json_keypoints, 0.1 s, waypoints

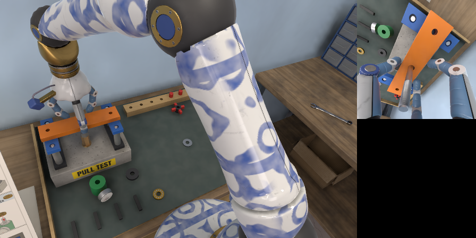R 536 199 954, 0 -2 -100, 100 1 0, 59, tips 0 -45 147, 29 18 145, -29 18 145. Base. Camera 42 229 1453, 56 -40 -73, -47 -88 11
{"arm": {"points": [536.7, 201.3, 1073.9, 496.7, 198.6, 954.0, 576.0, 199.1, 953.8], "thumb": [0.0, -44.8, 146.7], "index": [29.2, 17.8, 145.3], "middle": [-28.9, 17.8, 145.5]}, "base": [0.0, 0.0, 0.000]}

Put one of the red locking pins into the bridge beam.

{"arm": {"points": [536.7, 201.4, 1103.9, 491.6, 198.5, 984.1, 581.1, 199.2, 983.8], "thumb": [0.0, -43.3, 146.7], "index": [36.4, 21.5, 146.0], "middle": [-36.1, 21.5, 146.2]}, "base": [0.3, 0.1, 0.000]}
